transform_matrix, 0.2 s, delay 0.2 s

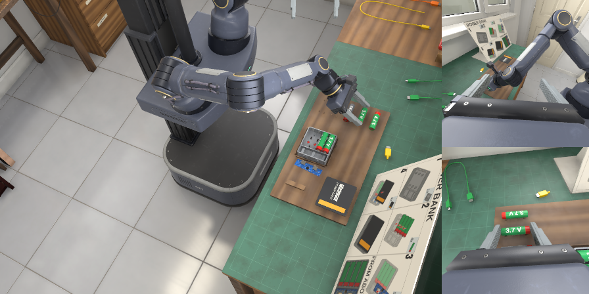R 616 0 35, 74 1 -68, 1 -100 0, 64. L 407 101 301, 33 -85 -42, -92 -38 4, 110. Base. Camera 750 -836 1270, -34 38 -86, 87 46 -15
right matrix: 0.678 0.010 0.735 0.616 0.010 -1.000 0.005 0.000 0.735 0.004 -0.678 0.035; gripper: 0.064
left matrix: 0.188 -0.924 0.332 0.407 -0.373 -0.380 -0.846 0.101 0.908 0.036 -0.417 0.301; gripper: 0.110
base: 0.000 0.000 0.000

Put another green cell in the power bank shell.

right matrix: 0.677 0.010 0.736 0.602 0.010 -1.000 0.005 -0.017 0.736 0.004 -0.677 0.062; gripper: 0.054
left matrix: 0.188 -0.924 0.332 0.407 -0.373 -0.380 -0.846 0.101 0.909 0.035 -0.416 0.301
base: 0.000 0.000 -0.001
